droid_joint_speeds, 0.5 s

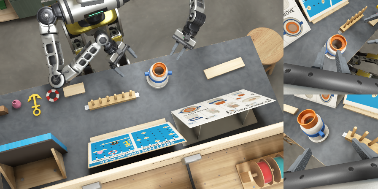R joints 67 14 -69 130 -141 97 61, 370 64 148, 57 42 -71, 59 -81 0, 110. L joints 131 83 -118 110 -57 64 -37, 431 285 211, 35 -59 -73, -87 -50 -1, 28. Torso joints 389. Base. Camera 971 -182 1662, -27 15 -95, 39 92 4

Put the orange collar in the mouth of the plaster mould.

[0.00, 0.00, 0.00, 0.00, 0.00, 0.00, 0.00, 0.00, 0.04, 0.06, 0.06, -0.04, 0.02, 0.14, -0.02, 0.75, 0.000, 0.000, 0.000, 0.000]
